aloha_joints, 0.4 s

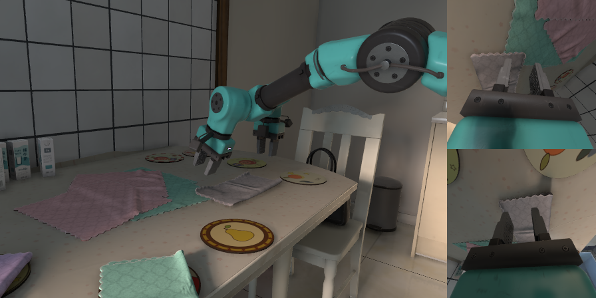R joints 3 59 62 -24 58 -65, 798 -329 101, 4 0 -100, -96 27 -4, 36. L joints -19 74 48 -28 41 108, 884 -22 109, 40 -13 -91, 88 -23 42, 35. Camera 496 779 340, 38 -90 -20, -92 -39 3
[-0.327, 1.298, 0.843, -0.482, 0.723, 1.881, 0.38, 0.048, 1.035, 1.086, -0.417, 1.004, -1.133, 0.38]

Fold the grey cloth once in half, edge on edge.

[-0.286, 1.176, 0.884, -0.392, 1.002, 1.762, 0.47, 0.053, 0.840, 1.359, -0.431, 0.949, -1.104, 0.48]
